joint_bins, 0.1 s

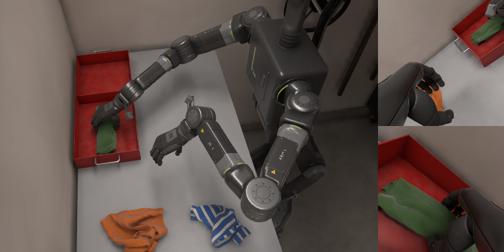R joints 58 19 -65 66 24 -57 51, 650 -113 28, 12 0 -99, 99 0 12, 60, tips 14 10 124, 21 86 124, 5 82 125, -14 83 121, -27 82 111. L joints 84 54 -83 129 52 -83 74, 427 172 192, 0 0 -100, -100 3 0, 47, tips 15 -16 124, 21 -78 125, 4 -78 125, -13 -78 122, -28 -80 110. Torso joints 360. Base. Camera 488 869 1234, -12 -61 -79, -98 18 0

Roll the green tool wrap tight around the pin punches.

130 126 129 122 135 126 122 151 128 128 128 128 128 128 128 128 128 128 128 128 128 128 128 128 128 128 128 128 128 128 124 128 128 128 128 128 128 128 128 128 128 128 128 128 128 128 128 128 128 128
